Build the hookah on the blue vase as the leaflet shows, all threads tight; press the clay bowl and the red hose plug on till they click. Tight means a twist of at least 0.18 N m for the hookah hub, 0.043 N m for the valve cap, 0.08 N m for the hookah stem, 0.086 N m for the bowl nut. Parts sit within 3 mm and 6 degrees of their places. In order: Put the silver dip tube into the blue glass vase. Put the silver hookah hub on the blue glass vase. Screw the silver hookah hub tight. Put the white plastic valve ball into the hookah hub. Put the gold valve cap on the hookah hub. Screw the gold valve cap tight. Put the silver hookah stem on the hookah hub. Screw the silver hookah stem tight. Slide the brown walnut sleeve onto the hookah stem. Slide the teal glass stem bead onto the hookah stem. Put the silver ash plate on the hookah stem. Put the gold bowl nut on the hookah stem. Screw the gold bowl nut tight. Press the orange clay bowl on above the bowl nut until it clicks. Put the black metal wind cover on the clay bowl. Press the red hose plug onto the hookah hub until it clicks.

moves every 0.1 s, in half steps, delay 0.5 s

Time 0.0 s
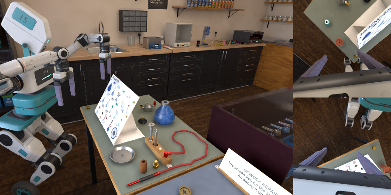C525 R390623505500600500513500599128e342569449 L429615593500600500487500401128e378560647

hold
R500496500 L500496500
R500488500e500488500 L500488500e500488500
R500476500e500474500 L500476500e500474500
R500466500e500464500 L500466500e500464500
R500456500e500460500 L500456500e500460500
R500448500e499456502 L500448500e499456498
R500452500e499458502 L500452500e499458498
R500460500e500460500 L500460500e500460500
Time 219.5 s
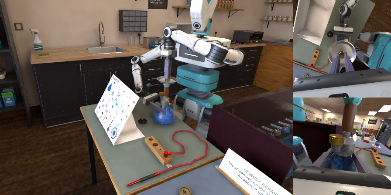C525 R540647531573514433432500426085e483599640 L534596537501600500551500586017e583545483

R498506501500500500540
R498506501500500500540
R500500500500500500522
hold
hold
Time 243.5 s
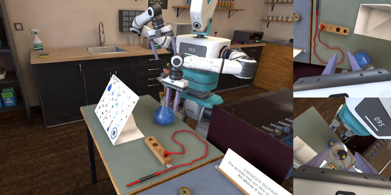C525 R531567547537593500586466462108e481530612 L537623486497600501422497563042e612557466

R492518514524544449500 L495512475507416504500e511504497
R490526499526546449500 L497512476507418504500e507506498
R488536484525546451500 L495512475509418505500e507506498
R483550472527546454500 L495512475510418503500
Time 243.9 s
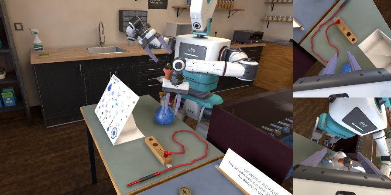C525 R528569559571570492548444432128e474546635 L536626480493600501400493504042e614559465

R478566462528546456500 L495512475510418503500
R475580459529544461500 L495512475511416505500
R472592462527540466500 L495514475511416505500
R471598470523534473500e503522503 L495512475511418504500
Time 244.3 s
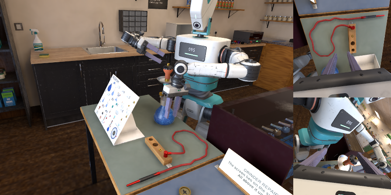C525 R527573562588540474498449414128e477557654 L535628475490599501418492444042e616560465

R475602480518526482500 L495512475513418504500
R481604488514520488500 L495512475513418504500
R485606493511514493500 L496512474514418502500
R492606498505508497500 L495512475516418503500e506504500
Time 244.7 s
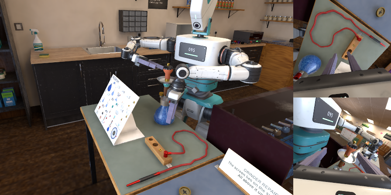C525 R522587555584518449454476415128e480565662 L534631469486599501468497405042e618562464

R502604501502502499500 L494512477515418505500e504502499
R507596504 L495512475516420503500e506502500
R510582507501500502500 L495514475518420503500
R510564507e501522484 L495512475518418503500
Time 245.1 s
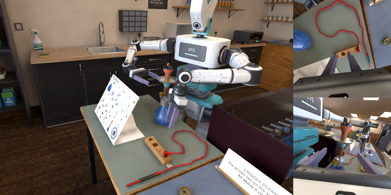C525 R517610550575514435434497425128e480571662 L532634464483598501530506405042e619564464

R507544504 L495512475518418503500
R503526503 L495512475520420504500
L495514475520420502500
L495514475520420502500
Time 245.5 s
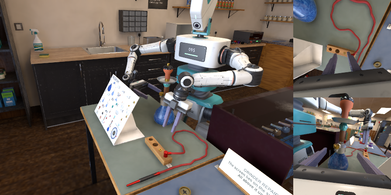C525 R517632550573514433432501426128e480580656 L531637458480598502579517441042e620565464

L494514477522420505500
L495514475522420503500
L495514475522420503500
L494516477522420503500
